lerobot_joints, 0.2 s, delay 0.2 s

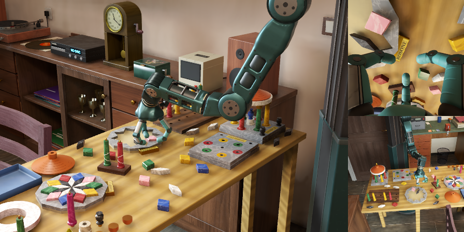R joints 20 18 85 -28 -74 -134, 488 -202 890, 1 0 -100, -42 91 -1, 47, tips 0 -32 136, 28 16 137, -28 16 137. Torso joints 774. Base. Camera 327 1380 1615, 4 -93 -37, -100 -5 0
{"j1.pos": 20.0, "j2.pos": 17.8, "j3.pos": 85.4, "j4.pos": -28.3, "j5.pos": -74.0, "j6.pos": -134.0, "grip.pos": 32, "thumb_x.pos": 0.0, "thumb_y.pos": -32.0, "thumb_z.pos": 136.3, "index_x.pos": 27.8, "index_y.pos": 16.1, "index_z.pos": 136.5, "middle_x.pos": -27.7, "middle_y.pos": 16.0, "middle_z.pos": 136.8, "t1.pos": 774.1, "forward.pos": 0.0, "left.pos": 0.0, "turn_left.pos": 0.0}

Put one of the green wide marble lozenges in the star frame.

{"j1.pos": 7.8, "j2.pos": 16.6, "j3.pos": 85.4, "j4.pos": -37.9, "j5.pos": -88.4, "j6.pos": -111.0, "grip.pos": 32, "thumb_x.pos": 0.0, "thumb_y.pos": -31.8, "thumb_z.pos": 137.1, "index_x.pos": 28.2, "index_y.pos": 15.7, "index_z.pos": 136.4, "middle_x.pos": -27.9, "middle_y.pos": 16.1, "middle_z.pos": 136.8, "t1.pos": 774.1, "forward.pos": 0.0, "left.pos": 0.0, "turn_left.pos": 0.0}
